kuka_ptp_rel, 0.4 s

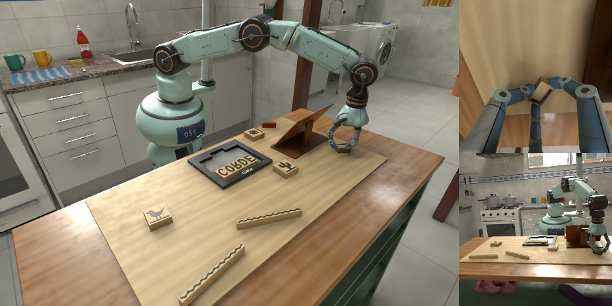R joints -22 60 44 -3 68 -122, 620 257 35, 0 0 -100, -82 57 0, 37, tips 0 -10 147, 30 18 147, -30 18 147. Torso joints 269. Base. Camera 943 -547 496, -64 55 -53, 66 75 -2

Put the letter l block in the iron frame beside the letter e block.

GRIP(19.8)
SET_thumb({thumb_x 0.0, thumb_y 1.9, thumb_z -1.9})
SET_index({index_x -7.2, index_y -4.9, index_z -1.8})
SET_middle({middle_x 7.1, middle_y -3.8, middle_z -1.7})
